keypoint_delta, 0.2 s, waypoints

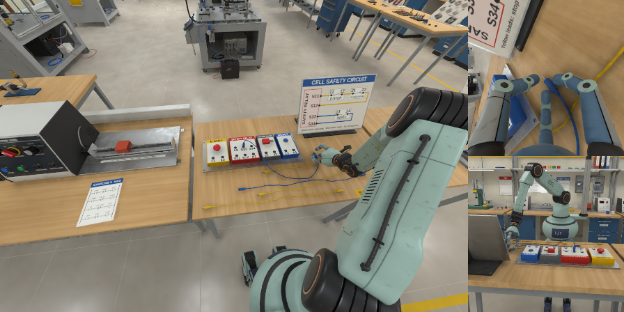R 459 688 513, -10 67 74, 10 74 -66, 26, tips 0 -21 147, 18 11 146, -18 10 147. Base. Camera 715, 0 81 58, 100 0 0

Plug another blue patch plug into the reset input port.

R497504502500497503500503497t500500500i500500500m500500500 B500500500
